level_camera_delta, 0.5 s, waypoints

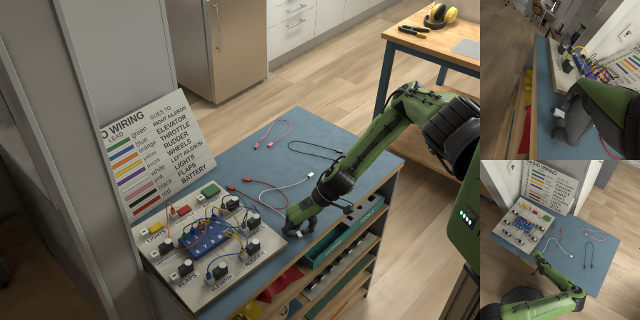R 129 1065 869, -8 100 1, -97 -8 -24, 8, tips 17 30 106, 18 63 108, 6 43 74, -10 40 66. Base. Camera 1941, -3 66 75, 100 4 0

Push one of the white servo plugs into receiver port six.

R500501499500500500494t500504501i501493499m500500499r500500499 B500500500
